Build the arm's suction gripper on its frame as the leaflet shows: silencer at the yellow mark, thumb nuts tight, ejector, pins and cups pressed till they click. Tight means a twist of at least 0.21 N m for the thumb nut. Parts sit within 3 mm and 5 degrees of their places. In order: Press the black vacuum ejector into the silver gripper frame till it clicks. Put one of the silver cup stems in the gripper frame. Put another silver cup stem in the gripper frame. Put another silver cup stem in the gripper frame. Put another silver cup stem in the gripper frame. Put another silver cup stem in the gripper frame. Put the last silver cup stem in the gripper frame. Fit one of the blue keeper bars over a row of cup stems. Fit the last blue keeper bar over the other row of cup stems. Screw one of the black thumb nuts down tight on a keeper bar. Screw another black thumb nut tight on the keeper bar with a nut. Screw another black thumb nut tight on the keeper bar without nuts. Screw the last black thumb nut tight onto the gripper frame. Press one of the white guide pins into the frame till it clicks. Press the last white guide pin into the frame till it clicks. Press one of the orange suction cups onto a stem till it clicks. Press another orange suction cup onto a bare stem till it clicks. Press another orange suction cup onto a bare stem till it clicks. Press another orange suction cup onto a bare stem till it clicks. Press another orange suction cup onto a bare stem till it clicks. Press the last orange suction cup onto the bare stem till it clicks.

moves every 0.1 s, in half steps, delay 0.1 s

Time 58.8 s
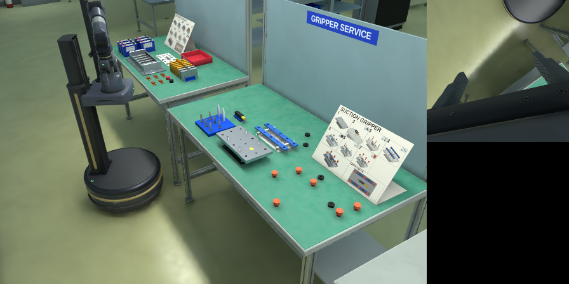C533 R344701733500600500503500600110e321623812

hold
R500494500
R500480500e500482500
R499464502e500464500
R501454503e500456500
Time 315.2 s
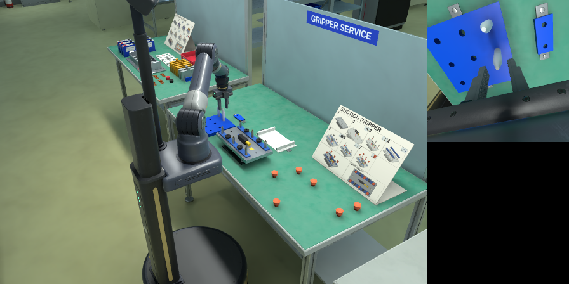C533 R501761745500600499588500547033e483650680

R501556498
R501532498
R499510497
hold
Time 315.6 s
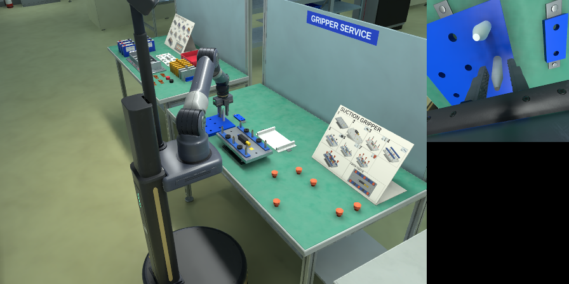C533 R501771745500600499588500547033e484657684

hold
R501498498502500501466
hold
hold
hold
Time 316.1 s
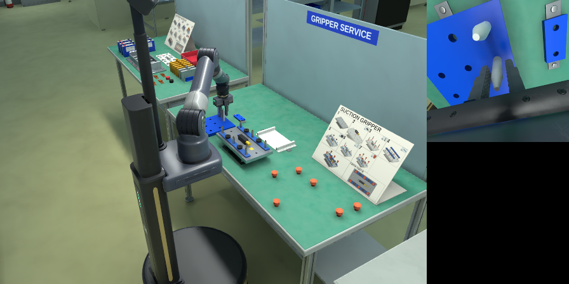C533 R501771746500600500588500547022e484656684

R499498497
hold
hold
hold
R501472498
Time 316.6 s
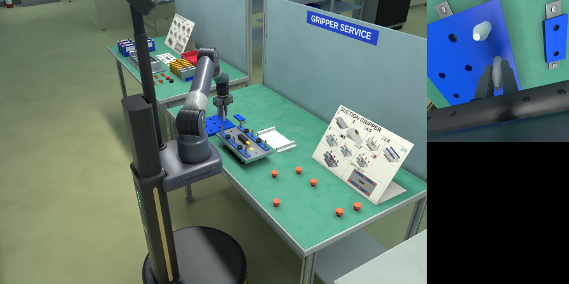C533 R501771746500600500588500547014e484656684

R502446494
R505422479
R511412462
R520416441
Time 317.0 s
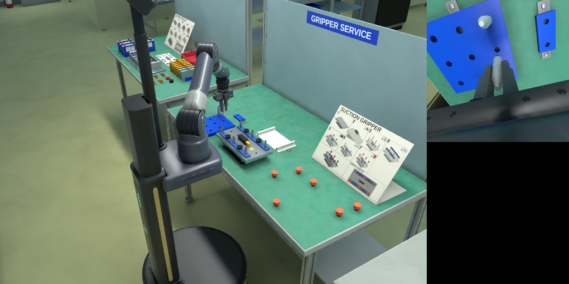C533 R502759743500600501588500547014e484649679

R529428421
R534446408
R535460404
R538470397498500499500
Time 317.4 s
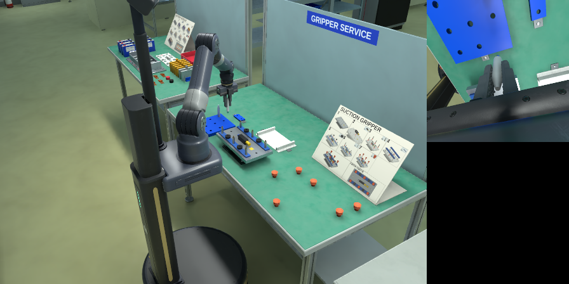C533 R508745726500600501588500547014e485634666

R538478395
R538486397
R538488397
R538492397
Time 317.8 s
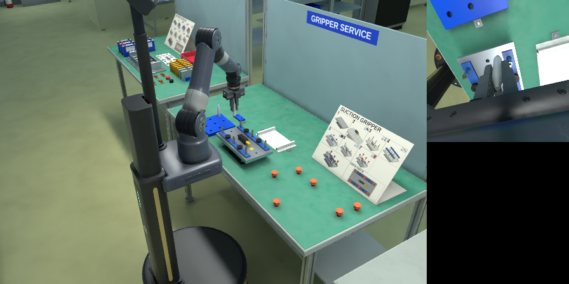C533 R516741706500600500588500547014e487624651

R538496395
R538498395
R539500393
R538502397
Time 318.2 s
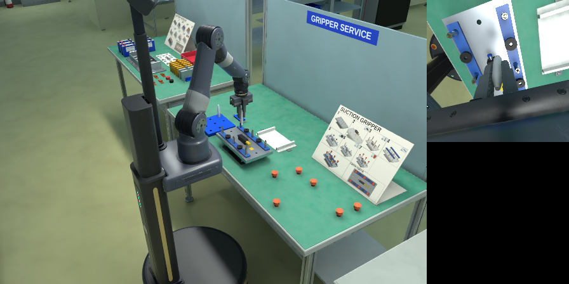C533 R525740680500600501588500547014e489618638

R538506395
R538512395
R539516399
R538528403
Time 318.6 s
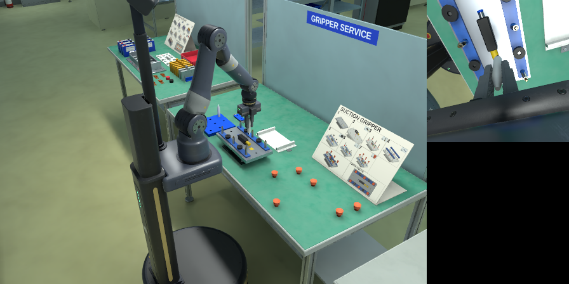C533 R532741660500600501588500547014e492615628

R533538410
R525546433
R515546463
R505536485
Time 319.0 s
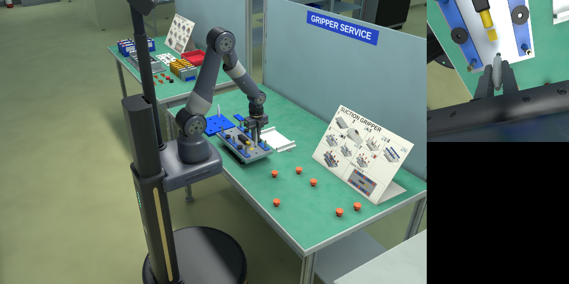C533 R539750641500600500589500547014e500617623

R502522494
hold
R500502500
hold
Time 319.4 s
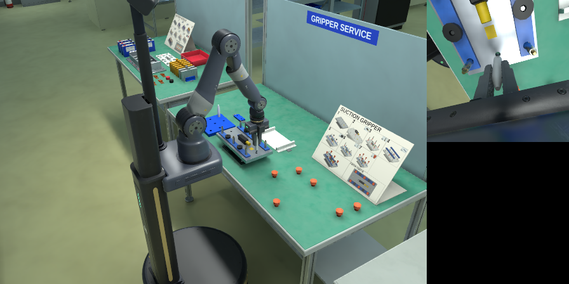C533 R540755640500600500588500547014e505620624

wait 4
R500500500
hold
hold
R500498500
hold
R500502500
R498508499
R497512501
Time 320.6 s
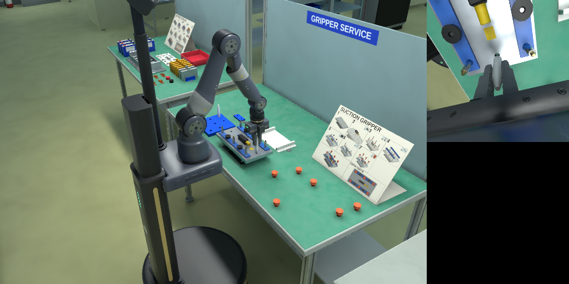C533 R540755640500600500588500547014e506620625

R498516499
R499518497
R501516498
R500520500
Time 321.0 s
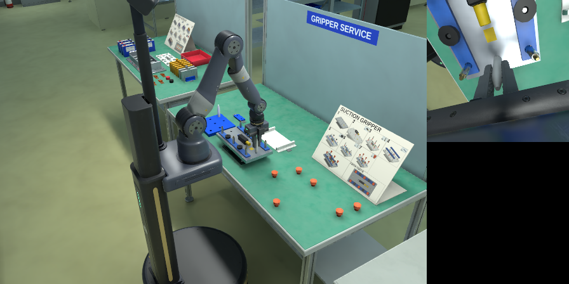C533 R540759640500600500588500547014e508622626

R500520500
R500520500
R500512500
R500508500
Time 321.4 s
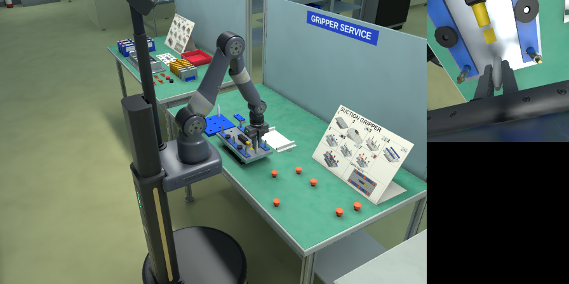C533 R540760640500600500588500547014e510623627

R500502500
R500500500
hold
hold
R500500500500500500519
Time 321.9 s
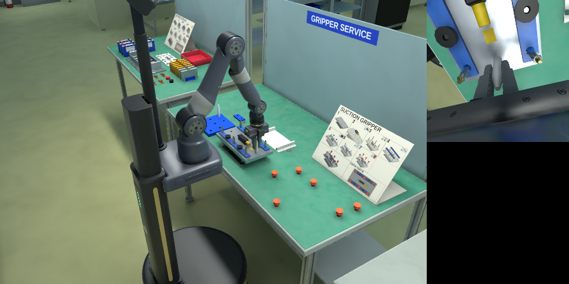C533 R540760640500600500588500547014e510623627

hold
hold
hold
hold
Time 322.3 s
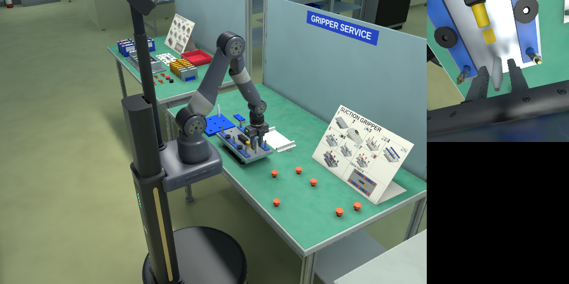C533 R540761640500600500588500547033e510624627

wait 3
R493472514
R486446533
R475446561
R465462583
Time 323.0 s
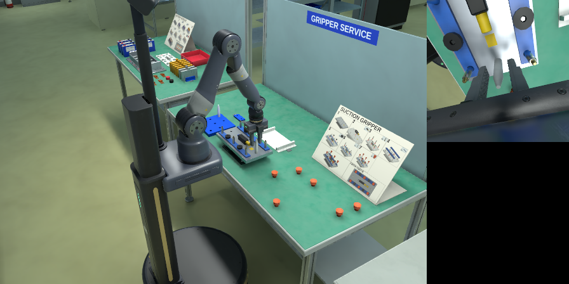C533 R539756643500600500588500547033e504620627

R461476595
R462486599
R459492600502500501500
R459496600
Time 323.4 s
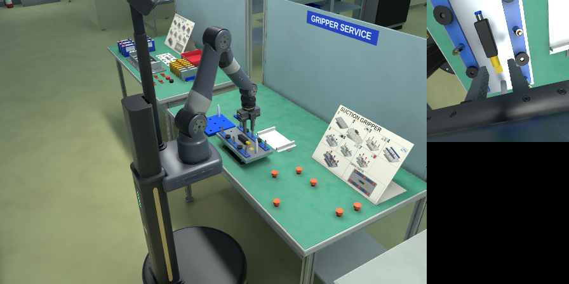C533 R531749664500600499588500547033e496619634

R461502601
R461506601
R459506600
R459506600
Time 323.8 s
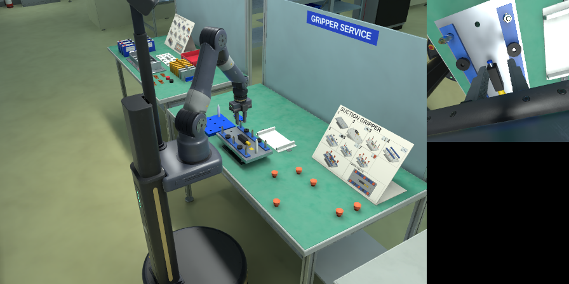C533 R522749686500600499588500547033e492622645

R459508600
R462510599
R462512599
R460512598
